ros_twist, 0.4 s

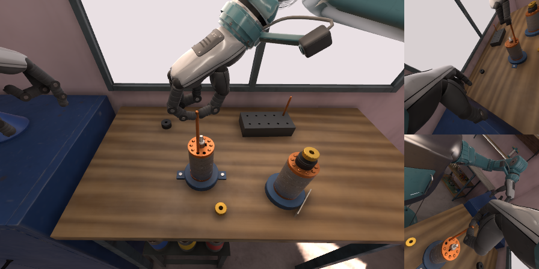R 419 18 1068, -2 8 -100, -31 95 8, 0, tips 18 37 106, 19 53 108, 7 45 63. L 419 288 1078, 0 0 -100, -87 50 0, 48, tips 15 -3 124, 15 -90 125, 6 -44 74. Base. Head 1 46. Camera 189 1 1269, 69 1 -72, 2 -100 0

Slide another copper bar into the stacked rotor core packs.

right_twist: {linear: {x: 0.001, y: 0.001, z: -0.019}, angular: {x: 0.00, y: 0.00, z: 0.00}}
right_gripper: {position: 0.000}
right_thumb: {thumb_x: 0.000, thumb_y: 0.000, thumb_z: 0.000}
right_index: {index_x: 0.000, index_y: 0.000, index_z: 0.000}
right_middle: {middle_x: 0.000, middle_y: 0.000, middle_z: 0.000}
left_twist: {linear: {x: 0.000, y: 0.000, z: 0.000}, angular: {x: 0.00, y: 0.00, z: 0.00}}
left_gripper: {position: 0.049}
left_thumb: {thumb_x: 0.000, thumb_y: 0.000, thumb_z: 0.000}
left_index: {index_x: 0.000, index_y: 0.000, index_z: 0.000}
left_middle: {middle_x: 0.000, middle_y: 0.000, middle_z: 0.000}
cmd_vel: {linear: {x: 0.000, y: 0.000}, angular: {z: 0.000}}
head: {pan: 0.00, tilt: 0.00}
